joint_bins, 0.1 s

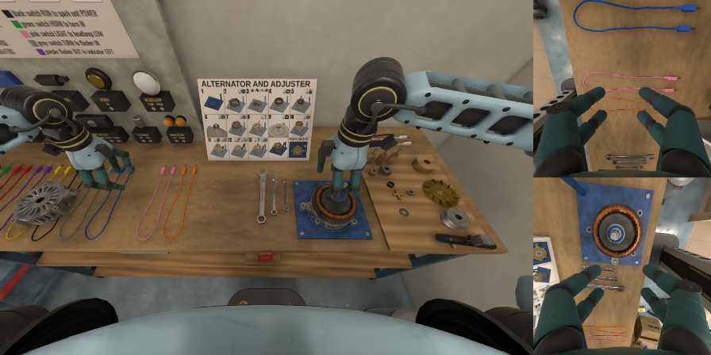R joints 105 52 -94 124 -78 91 65, 381 -157 215, 0 0 -100, -100 -10 0, 53, tips 19 -35 131, 19 35 131, -19 35 131, -19 -35 131. L joints 107 83 -108 106 -88 88 23, 425 416 158, 0 0 -100, 100 1 0, 44, tips 19 30 131, 19 -30 131, -19 -30 131, -19 30 131. Torso joints 741. Base. Head 0 54. Camera 126 0 579, 58 0 -81, 0 -100 0

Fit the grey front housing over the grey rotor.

128 128 128 128 128 128 128 123 128 128 128 128 128 128 128 128 128 128 128 128 128 128 128 128 128 128 128 99 128 128 128 128 128 128 128 128 128 128 128 128 128 128 128 128 128 128
